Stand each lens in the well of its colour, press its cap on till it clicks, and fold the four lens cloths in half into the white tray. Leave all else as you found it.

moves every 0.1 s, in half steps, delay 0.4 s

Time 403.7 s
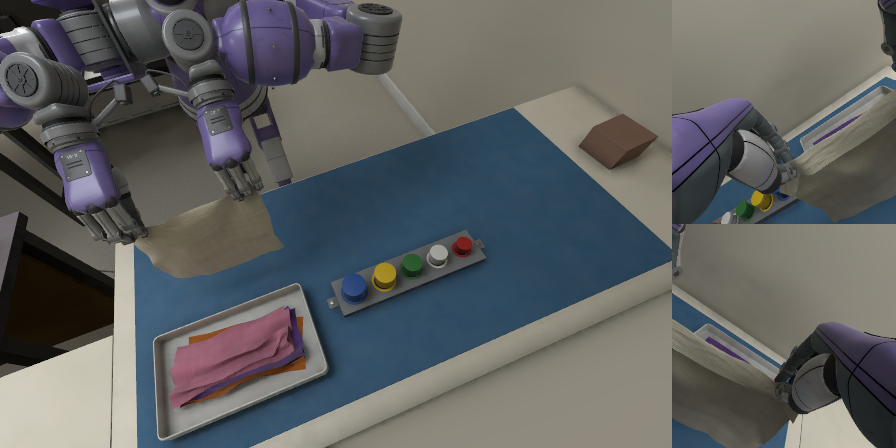C557 R408601317504599486533485407000t516550621i521562625m505563623r487559621e322556354 L449601332505599485467516593000t518457623i521443624m505451625r487450622e507573389

hold
hold
hold
hold
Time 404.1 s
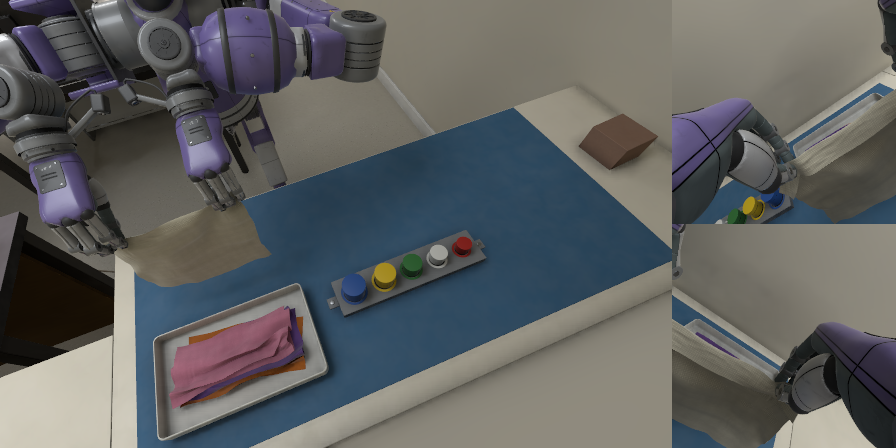C557 R402601313504599486533485407000t516550621i521562625m505563623r487559621e316556350 L443601328505599485467516593000t518457623i521443624m505451625r487450622e501573385

hold
hold
hold
hold
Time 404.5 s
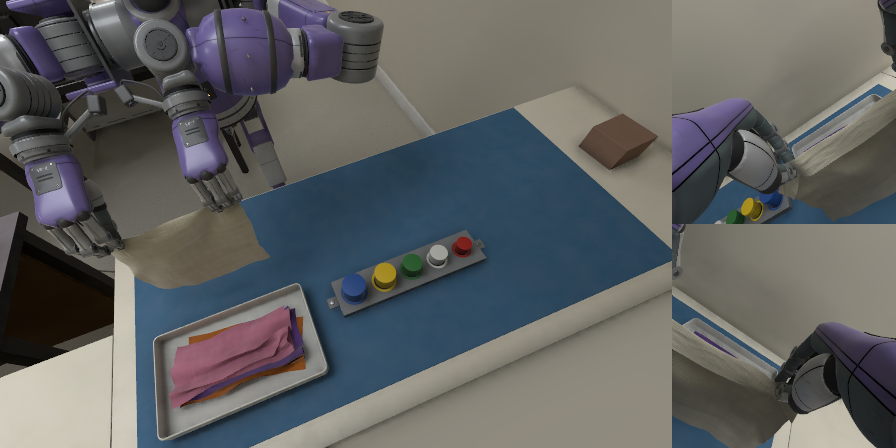C557 R401601313504599486533485407000t516550621i521562625m505563623r487559621e315556350 L442601328505599485467516593000t518457623i521443624m505451625r487450622e501573384

hold
hold
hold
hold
